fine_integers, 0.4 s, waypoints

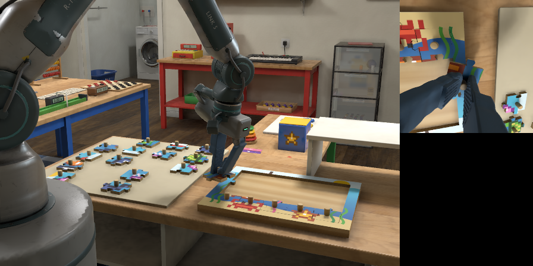R 520 -154 67, 3 16 -99, 21 96 16, 9. Base. Camera -434 -660 461, 83 49 -27, 50 -86 0
52016,-15410,6739,3306,30982,2522,879,0,0,0

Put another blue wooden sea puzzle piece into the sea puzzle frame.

52025,-19278,5154,-2003,31374,2642,0,21,18,-1
